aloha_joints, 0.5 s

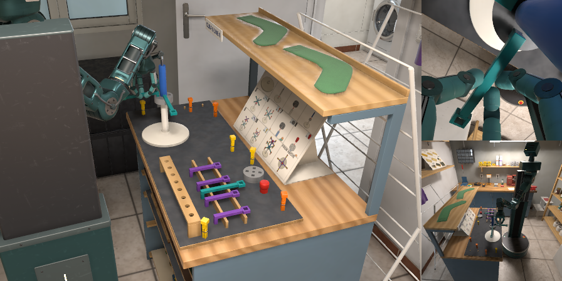R joints 50 34 93 31 -94 144, 455 -342 200, 6 1 -100, -100 4 -6, 12, tips 0 -18 153, 11 6 151, -10 6 152. Torso joints 786. Base. Camera -940 -52 834, 80 -32 -51, -36 -93 1
[0.865, 0.588, 1.629, 0.540, -1.641, 2.519, 0.08, 0.000, -0.018, 0.153, 0.011, 0.006, 0.151, -0.010, 0.006, 0.152, 0.786, 0.000, 0.000, 0.000]

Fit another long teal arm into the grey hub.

[0.867, 0.580, 1.610, 0.542, -1.619, 2.508, 0.00, 0.000, -0.010, 0.149, 0.010, 0.002, 0.151, -0.007, 0.001, 0.149, 0.786, 0.000, 0.000, 0.000]
